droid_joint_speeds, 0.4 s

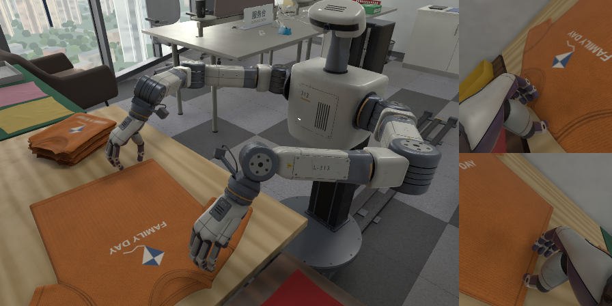R joints 96 37 -84 74 -111 71 -140, 718 -220 841, 0 -1 -100, 100 -1 0, 47, tips 15 16 124, 21 78 125, 4 78 125, -12 79 122, -27 80 109. L joints 102 35 -94 72 75 -66 41, 724 207 842, 0 0 -100, -100 1 0, 47, tips 15 -16 125, 21 -78 125, 4 -78 125, -12 -79 122, -27 -80 109. Torso joints 446. Base. Camera 981 579 1387, -53 -65 -55, -77 63 0

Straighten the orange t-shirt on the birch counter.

[-0.05, 0.02, -0.02, 0.04, -0.05, -0.05, 0.06, 0.51, 0.000, 0.000, 0.000, 0.000, 0.000, 0.000, 0.000, 0.000, 0.000, 0.000, 0.000, 0.000, 0.000, 0.000, 0.000, -0.06, 0.02, -0.01, 0.04, -0.05, 0.05, 0.03, 0.51, 0.000, 0.000, 0.000, 0.000, 0.000, 0.000, 0.000, 0.000, 0.000, 0.000, 0.000, 0.000, 0.000, 0.000, 0.000, 0.001, 0.000, 0.000, 0.000]
